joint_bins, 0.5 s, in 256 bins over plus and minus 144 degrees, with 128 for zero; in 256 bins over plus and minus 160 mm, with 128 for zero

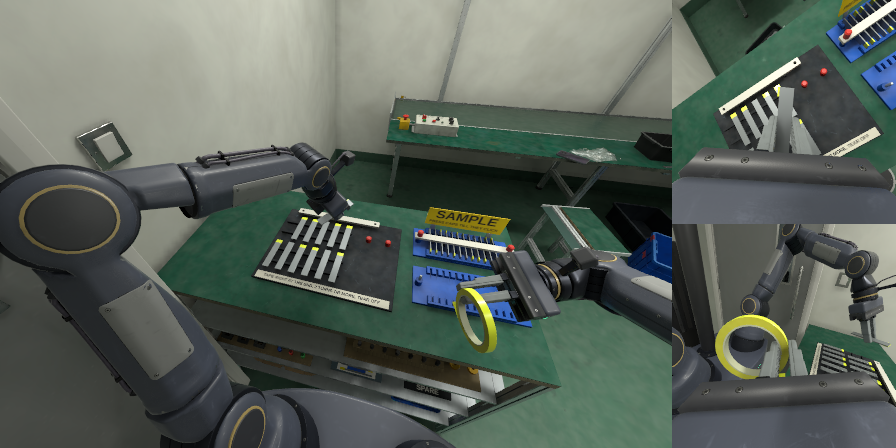R joints 64 26 58 107 35 91 -130, 326 -151 246, -33 94 -11, 91 34 24, 12. L joints -1 17 20 97 -35 46 -7, 535 137 199, 48 -13 -87, -59 -78 -21, 19. Torso joints 498. Base. Camera 52 19 635, 69 17 -70, 24 -97 0

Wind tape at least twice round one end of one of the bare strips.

130 144 143 124 115 120 98 0 136 136 122 121 132 126 131 0 128 128 128 128
